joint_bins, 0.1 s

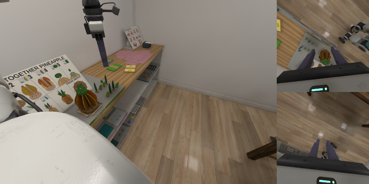R joints 118 46 -103 62 -76 106 75, 536 -394 325, 0 0 -100, -86 -51 0, 30. L joints -11 126 14 88 125 -91 -29, 405 474 332, 0 0 -100, -57 -82 0, 70. Torso joints 370. Base. Head 38 42. Camera 137 51 545, 58 46 -67, 62 -79 0

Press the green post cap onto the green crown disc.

128 128 128 128 128 128 128 59 127 128 128 128 128 128 128 139 128 141 129 137 128 128
